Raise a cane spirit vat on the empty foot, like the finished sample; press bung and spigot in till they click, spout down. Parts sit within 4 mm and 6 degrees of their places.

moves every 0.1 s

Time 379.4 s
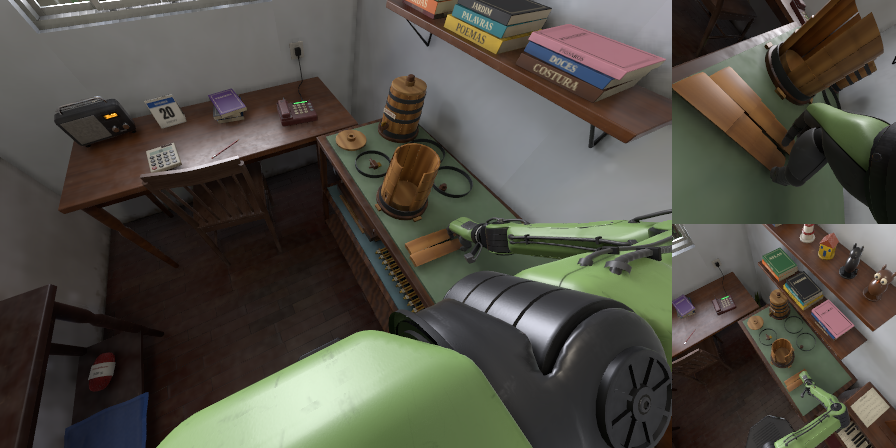C557 R604672341529596504462508592025t515519624i515574625m506544574r490540565e617565278

R500501499499500505500
R500501499499500505500
R500501500499500505500
R500501499499501505500
R501501499499500504500
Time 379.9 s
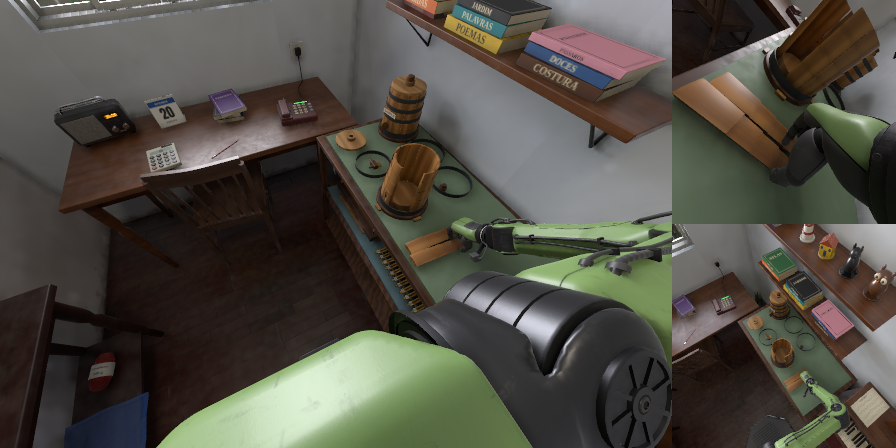C557 R603673341520598502462506592027t515518625i515575626m506544574r490540566e617565277

R501501499499500504500
R501501499499500504500
R500501499499500505500
R500500499499500505500
R501500498499501504500
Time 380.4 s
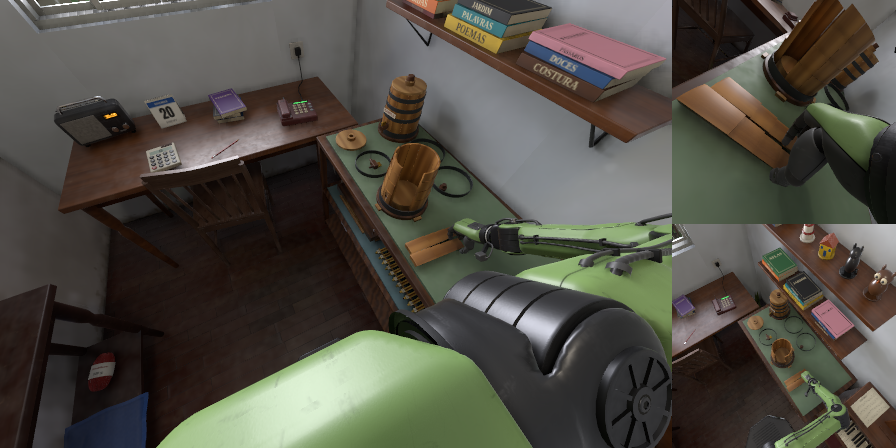C557 R603673340511599500462504592027t515518625i515575626m506544574r490540566e617565277

R501500498499501504500
R501499498499500505500
R500499498499500505500
R500499497499500504500
R501500497499500504500
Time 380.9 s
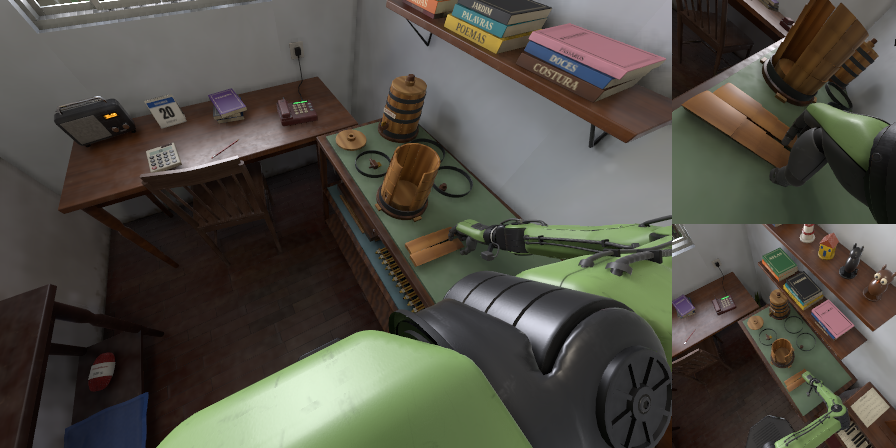C557 R603673339503600498462503592027t515518625i515575626m506544574r490540566e617566276

R501500497499501505500
R501500496499501505500
R501501495499501503500
R500503495500501500500
R499504497502501497500
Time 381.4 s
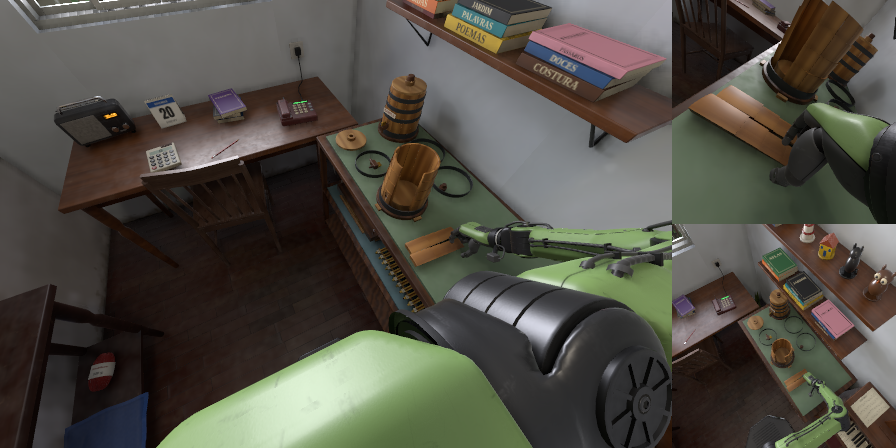C557 R604674337497600496463502593027t515518625i515575626m506544574r490540566e617567275

R498503499502500496500
R498502500501500496500
R499503500501500495500
R499503501502500495500
R499502501502499496500
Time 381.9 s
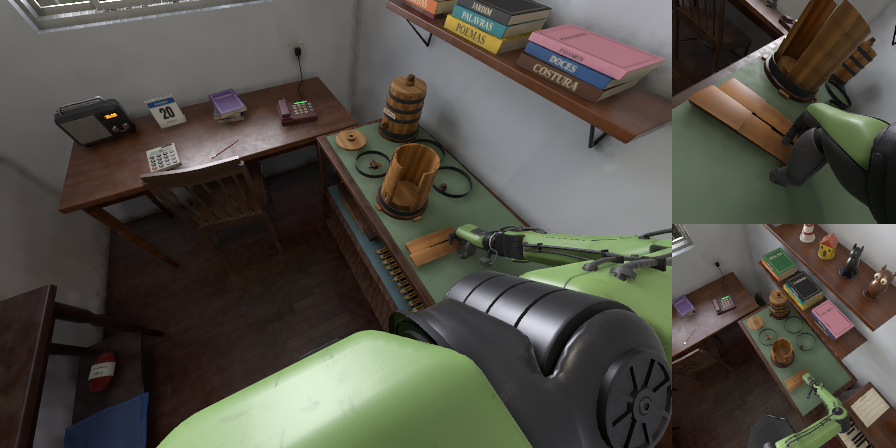C557 R604676337505600500464502593026t515518625i516575626m506544574r490540566e618569273

R499502500501499496500
R500503499501500496500i499502500
R500504498501500496500
R502504496500500499500
R504504495498501502500i500505501
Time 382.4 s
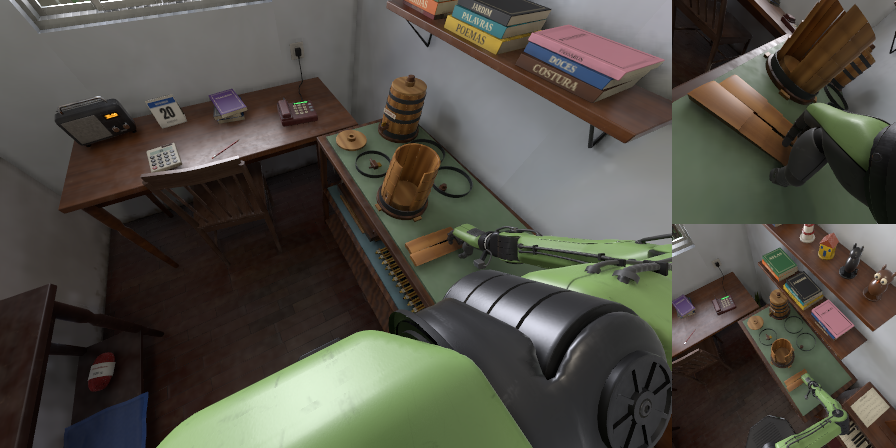C557 R603676338510599503463501593026t515518625i514573625m506544574r490540566e618570272

R505504494497501504500
R506503493497500504500i501505501
R506503492496500504500
R506503492496500504500i501503501
R506504491496500504500
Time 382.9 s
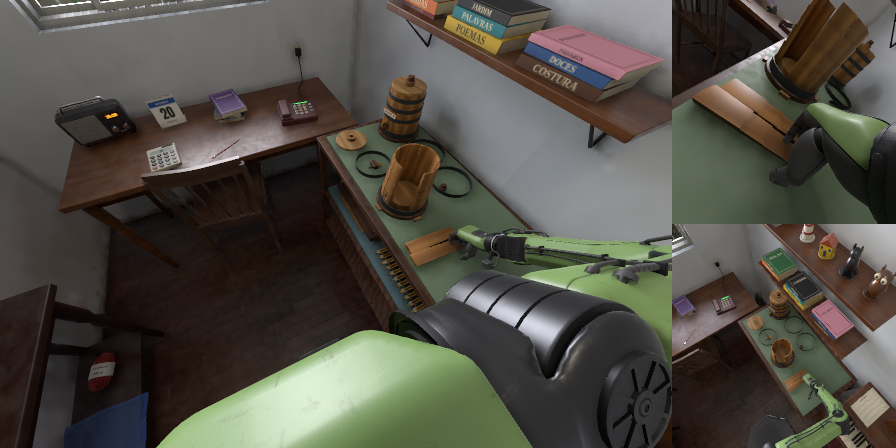C557 R604676336502600501462500593029t515518625i514579625m506544574r490540566e618570272

R506503490496501503500i501499501
R506503490496501503500
R506502491496500503500i502493501
R505500493495500503500i502490501
R503497496495500503500i502487500
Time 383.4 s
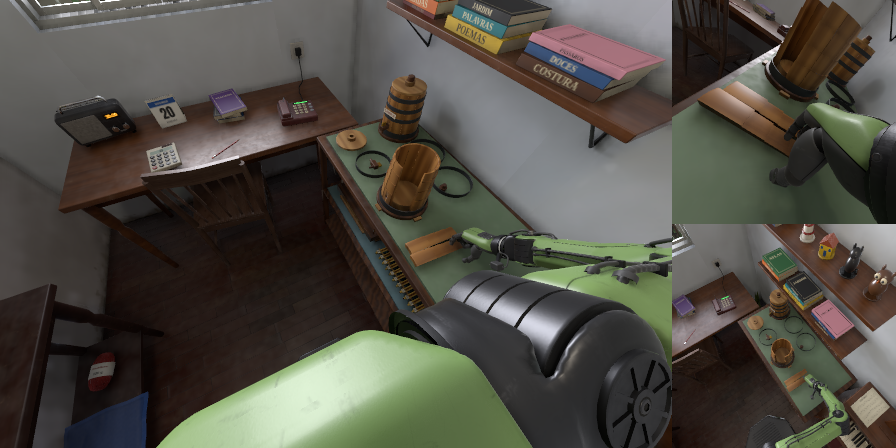C557 R606676334493600498462499593032t515518625i515586626m506544574r490540566e618570271

R500494500496500503500i501485499
R498491505497500503500i500490499
R497489508498500503500i499500500
R496490509498500502500i499504500
R496492509
